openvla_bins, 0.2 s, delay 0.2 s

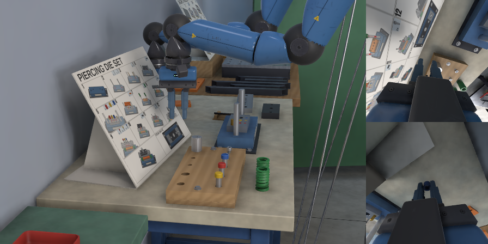R -78 -51 1749, 3 97 25, -77 -14 62, 19. L -12 -23 1467, 1 96 29, 100 1 -6, 22. Base. Camera 513, -1 -96 -28

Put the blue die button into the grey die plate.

164 125 113 134 114 119 1 128 128 128 128 128 128 59 128 128 128
